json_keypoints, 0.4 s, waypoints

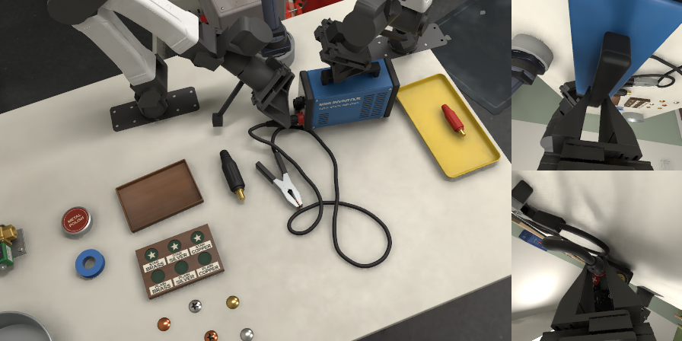R 203 -35 30, 51 63 -58, -79 8 -61, 21. L 195 79 138, -9 -54 -84, 99 -12 -3, 20. Camera 777 -206 971, -45 8 -89, 27 96 -6
{"right": {"points": [141.1, -111.0, 100.0, 218.6, -36.7, 42.8, 186.5, -33.5, 17.9]}, "left": {"points": [205.5, 143.5, 239.0, 214.9, 76.6, 137.8, 174.9, 81.4, 138.9]}}

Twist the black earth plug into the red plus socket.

{"right": {"points": [152.8, -111.8, 108.1, 216.3, -36.5, 37.7, 188.7, -33.7, 22.9]}, "left": {"points": [204.0, 142.5, 239.4, 209.1, 76.8, 138.0, 179.3, 80.3, 138.7]}}
